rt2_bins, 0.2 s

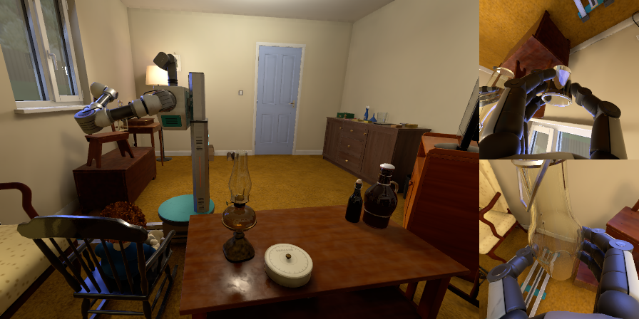R 528 -321 472, 83 33 -46, 37 -93 0, 65, tips 0 -44 145, 23 37 147, 0 39 147, -23 38 147. L 560 -14 496, 34 -45 -83, 70 71 -9, 34, tips 0 26 144, 23 -14 146, 0 -26 146, -23 -19 146. Base. Camera -215 1553 652, -12 -95 -28, -99 12 2

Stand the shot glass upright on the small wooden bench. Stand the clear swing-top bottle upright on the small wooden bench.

0 128 128 128 128 128 128 153 128 128 128 128 128 128 128 128 128 128 128 128 128 128 128 128 128 128 218 128 128 128 128 128 128 128 128 128 128 128 128 179 128 102
